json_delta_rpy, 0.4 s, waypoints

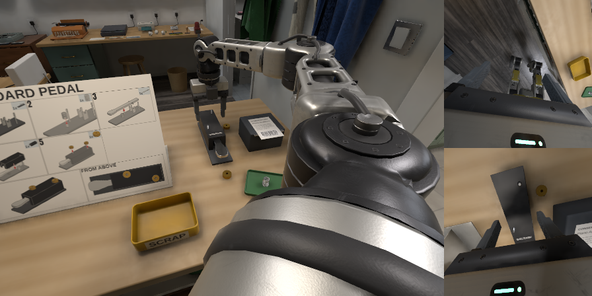R 412 -588 90, 0 0 -100, -71 -70 0, 76. L 367 168 315, 0 0 -100, 0 -100 0, 110. Base. Head -61 40. Camera 81 -74 452, 37 -67 -64, -87 -49 0

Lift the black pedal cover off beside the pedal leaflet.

{"right": {"position": {"x": 0.0, "y": -0.1, "z": -8.0}, "rotation": {"roll": 0.0, "pitch": 0.0, "yaw": 0.4}}}
